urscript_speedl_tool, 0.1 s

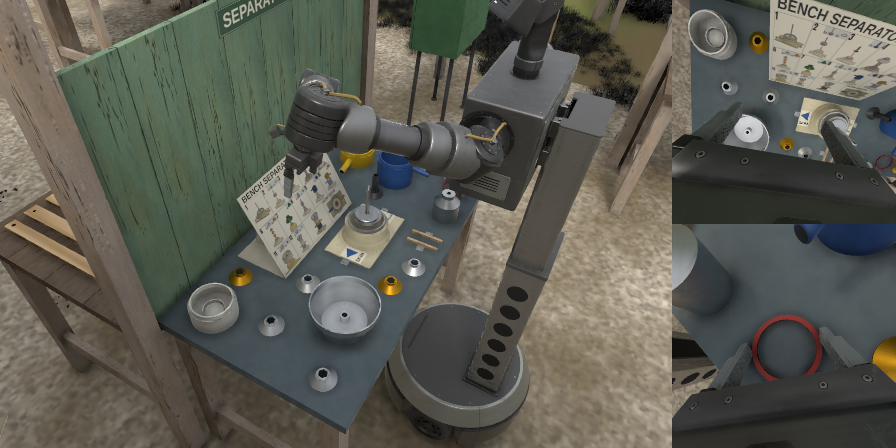R 454 1176 1463, -52 82 -24, -42 0 91, 94. L -90 826 1046, -15 99 9, 52 0 86, 110. Base. Camera 1194, 0 69 73, 100 0 0

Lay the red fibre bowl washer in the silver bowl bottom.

speedl(in_tool([0.089, -0.005, -0.127, 0.00, 0.00, 0.00]), a=5) # right
rq_move(42) # right
speedl(in_tool([0.000, 0.000, 0.000, 0.00, 0.00, 0.00]), a=5) # left
rq_move(0) # left
set_base([0.000, 0.000, 0.00])
